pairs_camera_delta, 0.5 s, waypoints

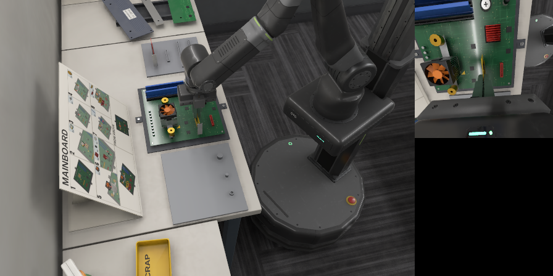R -34 -79 1246, -2 58 81, 98 -16 14, 1. Base. Camera 1882, 1 -58 -82

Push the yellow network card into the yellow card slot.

position x=+0 y=+3 z=+4 rotation rx=+0.1 ry=+0.2 rz=-0.4 grip=-1 | base forward=+0 left=+0 turn_left=+0.0
